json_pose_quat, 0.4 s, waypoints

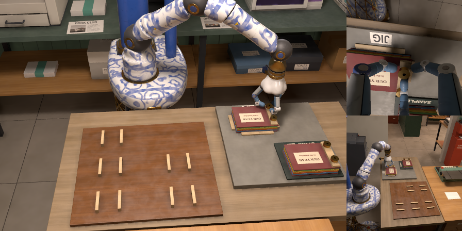R 364 464 62, 1 0 -100, 48 88 0, 33, tips 0 -25 133, 21 12 133, -21 12 132. Base. Camera 1400 -70 995, -74 12 -66, 16 99 0
{"arm": {"position": [0.364, 0.464, 0.062], "rotation": [0.007, 0.247, 0.969, 0.000], "gripper": 0.033, "thumb": [0.000, -0.025, 0.133], "index": [0.021, 0.012, 0.133], "middle": [-0.021, 0.012, 0.132]}, "base": [0.000, 0.000, 0.000]}

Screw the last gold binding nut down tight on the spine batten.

{"arm": {"rotation": [0.004, -0.222, 0.975, 0.000], "thumb": [0.000, -0.024, 0.132], "index": [0.021, 0.012, 0.132], "middle": [-0.021, 0.011, 0.132]}, "base": [0.000, 0.000, -0.001]}
